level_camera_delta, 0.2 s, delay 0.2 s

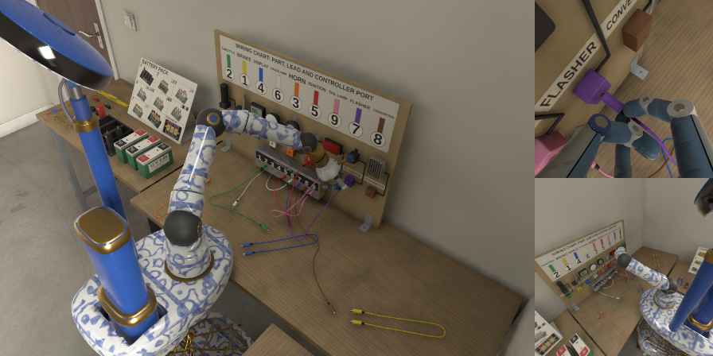R 285 1061 1155, 58 81 1, -47 35 -81, 15, tips 0 28 102, 9 3 134, -9 3 134. Base. Camera 1236, 0 66 75, 100 -1 0

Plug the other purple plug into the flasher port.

R509500512500500500487t500500501i487496491m513496491 B500500500
